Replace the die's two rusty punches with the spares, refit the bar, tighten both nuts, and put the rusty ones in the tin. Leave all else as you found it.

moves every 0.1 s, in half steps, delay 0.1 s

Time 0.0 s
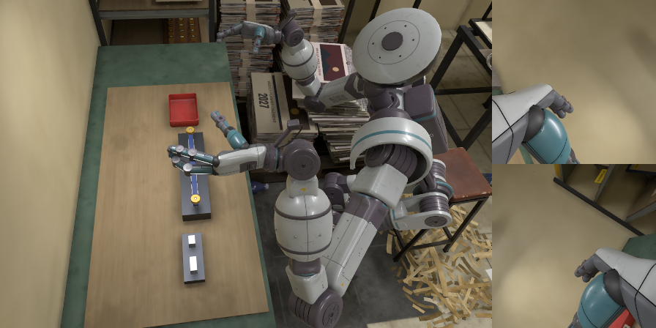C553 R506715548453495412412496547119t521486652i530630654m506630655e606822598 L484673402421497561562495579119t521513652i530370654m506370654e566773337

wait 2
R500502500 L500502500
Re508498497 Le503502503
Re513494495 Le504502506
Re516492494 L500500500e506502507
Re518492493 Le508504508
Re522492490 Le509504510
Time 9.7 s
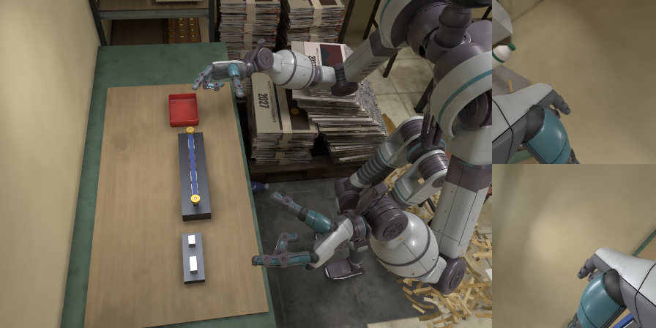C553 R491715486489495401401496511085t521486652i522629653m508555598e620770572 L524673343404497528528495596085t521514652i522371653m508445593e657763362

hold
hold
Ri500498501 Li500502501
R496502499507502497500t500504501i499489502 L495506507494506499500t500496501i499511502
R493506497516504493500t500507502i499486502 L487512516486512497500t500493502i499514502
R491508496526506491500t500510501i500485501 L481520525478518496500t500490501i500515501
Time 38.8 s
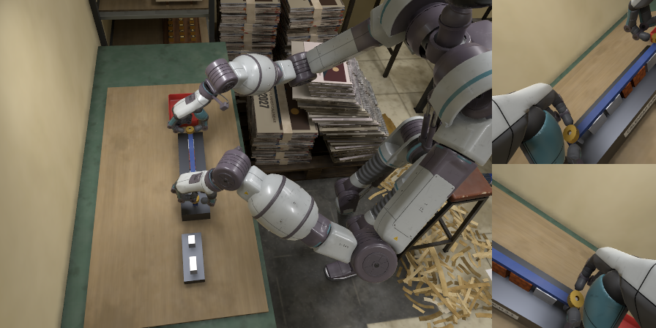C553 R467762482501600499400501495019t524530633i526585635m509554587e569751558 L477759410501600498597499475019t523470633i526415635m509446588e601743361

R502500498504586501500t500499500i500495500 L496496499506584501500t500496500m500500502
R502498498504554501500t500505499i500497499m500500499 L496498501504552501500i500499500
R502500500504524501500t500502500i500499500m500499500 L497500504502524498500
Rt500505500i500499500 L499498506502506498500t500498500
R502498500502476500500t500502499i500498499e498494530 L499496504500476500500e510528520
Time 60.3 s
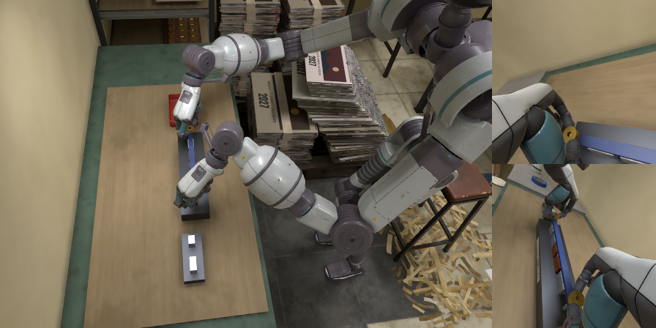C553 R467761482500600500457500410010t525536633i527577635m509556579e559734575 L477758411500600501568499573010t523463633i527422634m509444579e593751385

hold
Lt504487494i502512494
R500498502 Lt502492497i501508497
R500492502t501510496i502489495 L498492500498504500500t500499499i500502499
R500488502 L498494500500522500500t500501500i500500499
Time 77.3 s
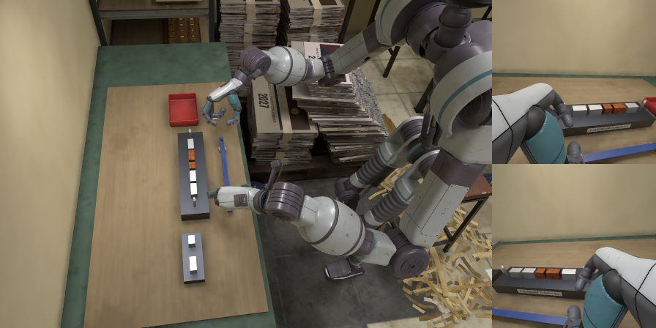C553 R495755484504579438400502496015t524533633i526583635m509554593e604763578 L504752415488579561598499520015t524467633i526416635m508446592e636767375

hold
Lt501503505i499495507
Lt500515516i496481517
Lt500528520i496465518
Lt501540513i498465510
Lt499532504i500474501
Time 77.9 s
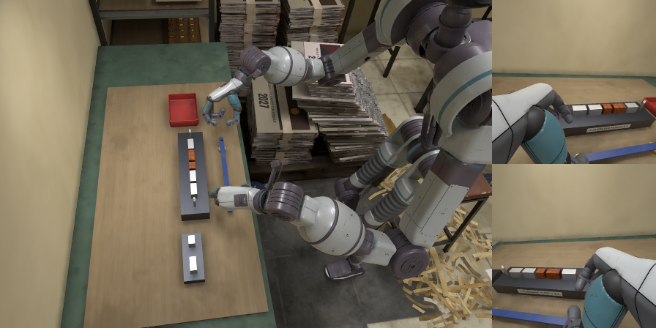C553 R495755484504579438400502496015t524533633i526583635m509554593e604763578 L504752415488579561598499520050t524488651i521388654m508446593e636767375

Lt497519499
Li500496499
hold
Ri500500501
Rt500497505i498505507
Rt500485516i496519517
Rt500472520i496535518
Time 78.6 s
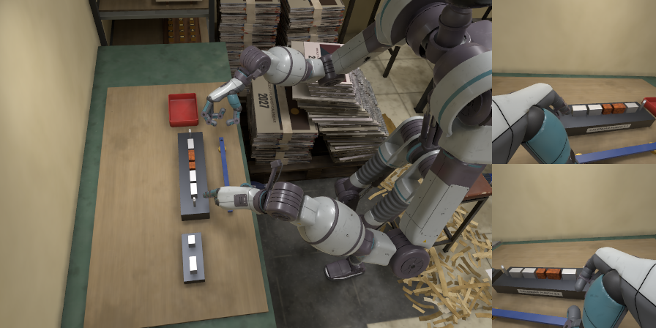C553 R495755484504579438400502496016t524532634i525584637m509554593e604763578 L504752415488579561598499520085t522513652i522371653m508446593e636767375

Rt499464514i498535510
Rt499469504i500526500
Rt498482499
Rt498490498i500505499
hold
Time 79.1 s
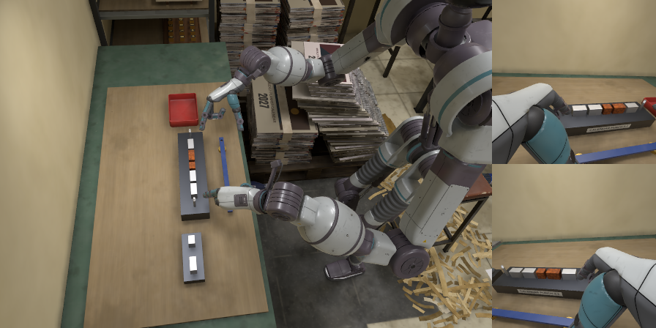C553 R495755484504579438400502496080t523491653i521628653m509554593e604763578 L504752415488579561598499520085t522513652i522371653m508446593e636767375

hold
R494500491t500505501 L492500488t500495501i500501500
R488498479t500509501i500496501 L482498476t500492501i500504501
R473500458t500512501i500493502 L464498453t500489501i500507502
R462500440500498500500t500511500i500490501 L449498434500498500500t500489500i500509501
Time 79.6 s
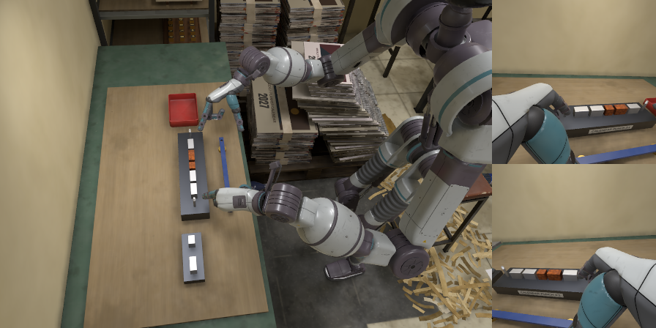C553 R494755482504578438400502496080t522491653i521628653m509554593e603764576 L502752413488579561598499520079t522509653i522373653m508446593e635766374

R451500426t500511500i500490501 L438498417t499489500i499511501
R446500419t500511500i500490500 L435498413t499489500i499511500
R445500414t500511500i500490500 L433498410t500489500i500510500
R449498415t500511500i500489500 L435498411500498502500t500489500i500510500
R452498422500500502500t500511500i500489500 L442506420t500489500i500511500
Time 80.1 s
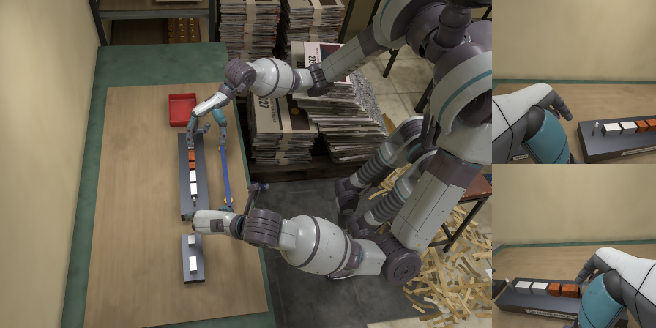C553 R482755463505578438400502495054t522508653i521612655m509554593e589763560 L487751393488578561598499520054t521492653i521389655m508446593e623759367

R458498433t500511500i500489500 L452516432498496502500t500489500i500511500
R468498453t500509500i500489500 L473526460t500491500i500511500
R481500472t500509500i500489500 L490528486t500491500i500511500
R492500488t500508500i501489500 L502520502t500492500i501511500
Rt500508500i501489500 Lt500491500i501511500
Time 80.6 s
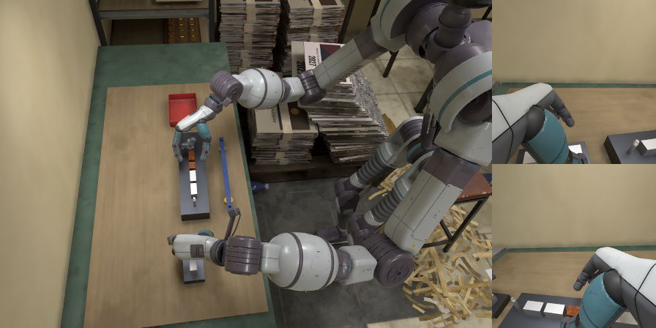C553 R472755448505579438400502494031t522523653i521595655m509554593e579761546 L476756379487579560598500522031t521477653i521405655m508446593e616754364

Rt500499500i500498500 L502498502500500500500t500493500i501506500
Rt501505499i501493499m500500498 Lt500497500i500505500
Rt499500500i500498500m499500500 Lt500501500i500502500
Rt500503500i501496500m500500501 Lt501497499i501507499m500500499
Rt500503500i500499500m500500501 L500500500t500499500i500501500m500499500
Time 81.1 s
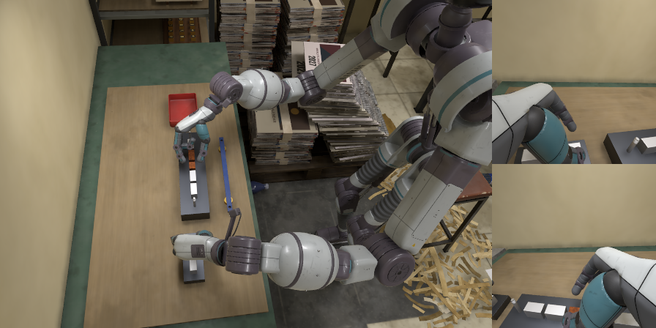C553 R472755447505578438400502495018t521530653i523584655m508554592e579761546 L477757379487579560598500522018t521469653i523416655m508446593e616754364

Rt500504499i500495499 Lt501496499i501504499m500500499
R500502500t500501500i500499500 L500504500t500500501i500498500m500500501
R500512500t500502500i500497500 L500512500
R500522500t500502501i500498501 L500522500t500500501i500500501
R500536500t500503500i500496500 L502536502t500495500i500503501
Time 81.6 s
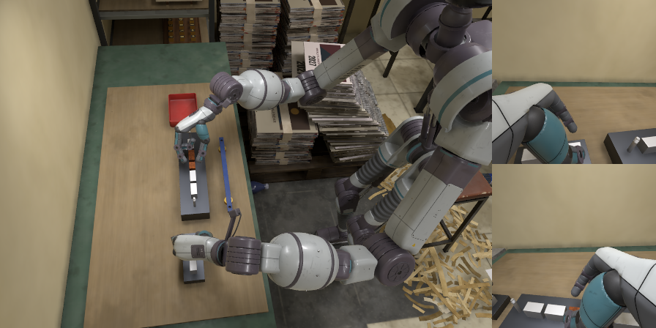C553 R472756448504578438400501495014t522533653i523582655m509554593e579761546 L477758379487579560598500522014t521467653i523418654m509446593e617755365

R500542500502500500500t500504500i501496500 L502542502t500493499i500504500
R500540498t500504500i501495500 L502538502t500493500i500506500
R500524498i501496500 L500522500t500495500i501506500
Rt499500500i500496500 L500512500t500501500i501506500
Rt500501499i500498499 Lt500497499i500503499m500500499
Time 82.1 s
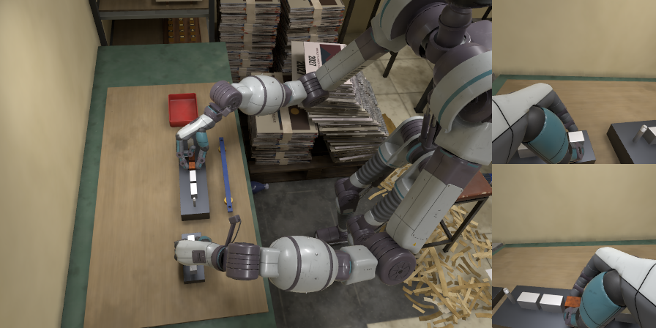C553 R472764447504579439400501495007t522538653i524576655m509554593e582763546 L477766379487579560598500522006t522461654i524423655m509446593e619757366

Rt500508498i501492498m500500498 Lt501490497i501508497m500500497
Rt501515496i502486495m500499496 Lt501482495i502513495m500501496
Rt501517495i502484494 Lt502480494i503516494m500501496
Rt502517495i503484494m500500496 Lm500500496
R500498500m500500496 L500496500t502482495i503517495m500500496
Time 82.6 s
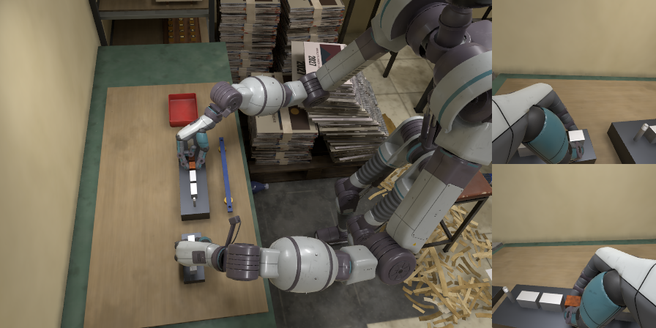C553 R472765447504579439400501495004t521539653i524574654m509554590e583763546 L477767379487579560598500522004t522460653i524425655m509447590e619757367

R500488500m500500496 L500486500m500500496
R500474500i502484495m500500496 L498474500m500500496
R500456500 L498458500
R501444506m500500496 L500442502i502517494m500500496
R501434527e478480522 L499420504e479484492
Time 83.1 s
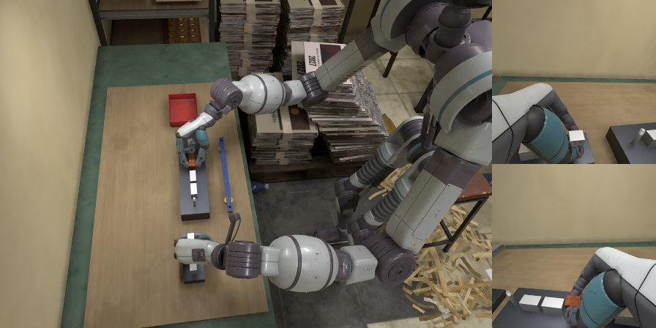C553 R472760447504579439400501495004t521539653i524574655m509554584e581762546 L477762379487579560598500522003t521459653i525425655m509446584e618756365

R505438552m500500497 L499412518m500499497
R509462581m500501497 L495426550496500499500
R512488598 L493454582492500499500
R512500608 L493478602490502498500m500499498
R510500608 L492490608490502498500
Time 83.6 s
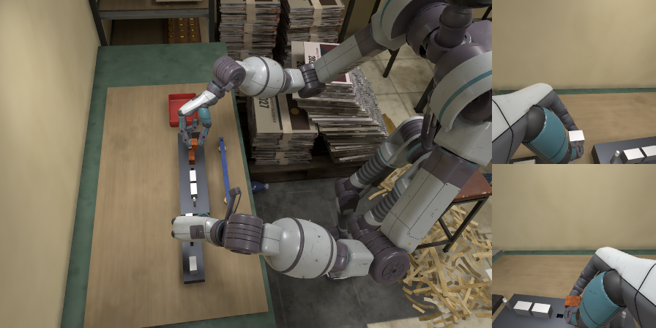C553 R474749465504579439400501495004t521539653i524574655m509555579e582759561 L476744391487581557598500522004t521460653i524425655m509445580e611753368

R511500606 L492496606490500498500
R511500604 L492498606492500499500
R513498606 L492500606492502499500
R512498608 L492498608490502498500
R510500608 L492498608490500500500
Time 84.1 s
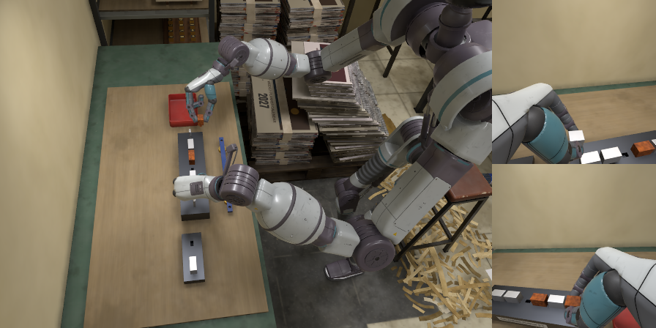C553 R477748493504579439400501495004t521539653i524574655m509555579e592756580 L474744418489586550598500521004t521460653i524425655m509444578e603755379

R511500606 L492500608490500500500
R511500606 L493510604490502498500
R513500604 L493522592492502499500
R513502604 L495548558
R512512600 L500566524
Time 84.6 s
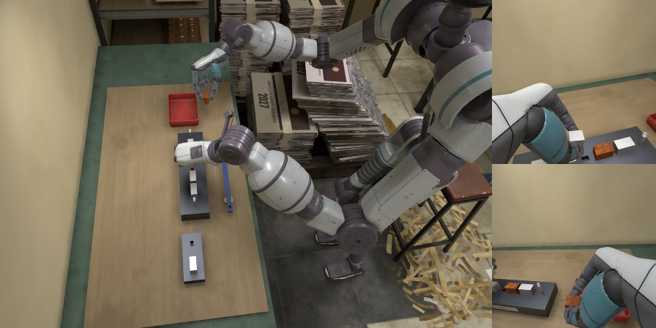C553 R479748518504579439400501495004t521539653i524574655m509555579e600752594 L472745442490589544598501521004t521460653i524425655m509444578e597756390

R507538583 L503556505
R505564560 L502534498
R502582531
R500578510
R500560498 L500500500
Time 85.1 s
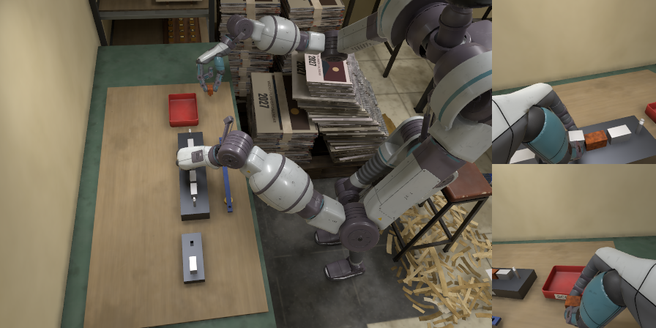C553 R481760537505579439400502495004t521539653i524574655m509555579e610751602 L472757446490590543598501521004t521460653i524425655m509444578e601760392

R500536498
hold
hold
hold
R500500500
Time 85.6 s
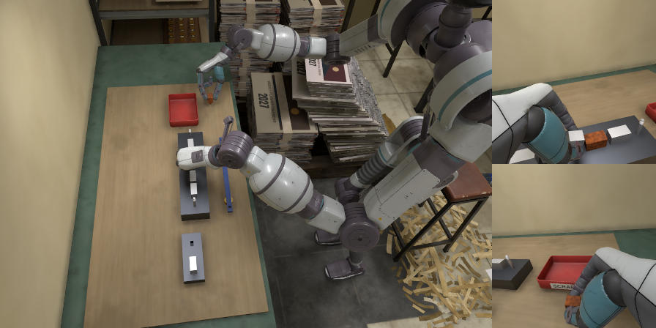C553 R482769536505579439400502495004t521539653i524574655m509555579e613753600 L472757446490590543598501521004t521460653i524425655m509444578e602760392

R500502500 L500500500500498500500
R500506500500502502500 L502504500502496502500t504482494
R502508498499504504500 L502506500504496503500
R502510498 L502508498
R500506498 L500504500
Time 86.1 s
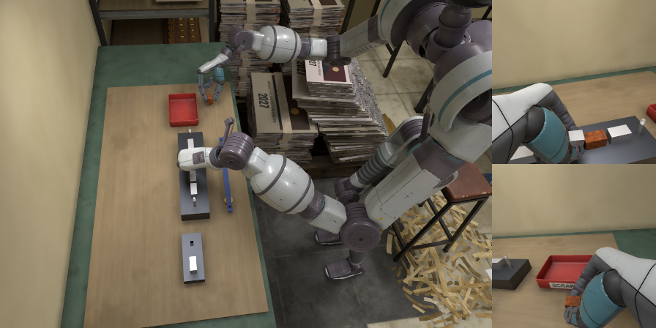C553 R482770536502579438400500496004t521539653i524574655m509555579e614754599 L472758446488589544597502523004t522460653i524425655m509444578e603761393

R500506500 L500506502504498501500
R500506500e501506492 L499504504510498502500
L501504496516500503500
L504506491522500504500
L502508488524500504500
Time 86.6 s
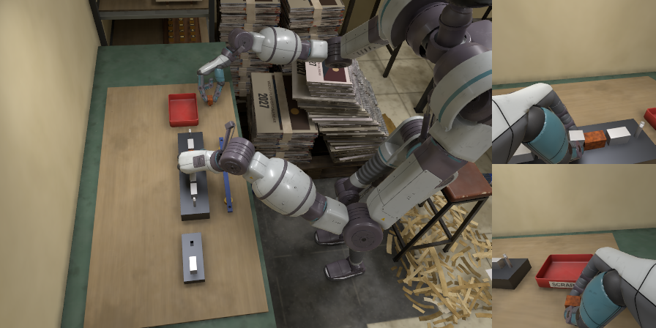C553 R481771536502579438400500496004t522539653i524574655m509555579e614755598 L472759446486585551597502524004t522459653i524425655m509444578e605762394

L501506492522500504500
L501502494514500503500
L500500498
hold
hold
